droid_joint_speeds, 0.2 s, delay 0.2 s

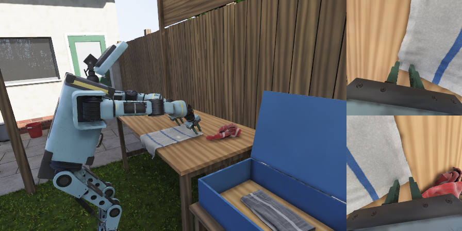R joints 108 4 -109 33 85 -49 -53, 763 -138 236, 47 -1 -88, 88 -1 47, 26. L joints 107 0 -109 29 87 -50 -54, 760 112 235, 46 -1 -89, -89 -1 -46, 26. Torso joints 421. Base. Camera -41 -1282 776, 45 85 -28, 87 -48 -6

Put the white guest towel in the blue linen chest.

[0.07, -0.02, 0.05, -0.03, 0.02, -0.10, -0.06, 0.69, 0.07, 0.02, 0.05, 0.02, 0.01, -0.08, -0.03, 0.69, 0.000, 0.000, 0.000, 0.00]
